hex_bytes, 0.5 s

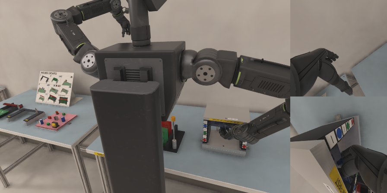R 362 565 840, -18 -10 98, 5 99 12, 14, tips 12 26 105, 18 52 105, 4 53 106, -10 53 102, -23 55 92. L -122 122 1229, 0 100 0, -36 0 -93, 81, tips 13 10 103, 18 -89 104, 3 -89 105, -11 -90 102, -24 -88 86. Base. Camera 1559, -4 40 91, 100 9 0

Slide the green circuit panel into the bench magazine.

6F77C86897F97F480ED44800800800800800800800800800800800800800800800800800800800800800000800800800800800800800800800800800800800800800800800800
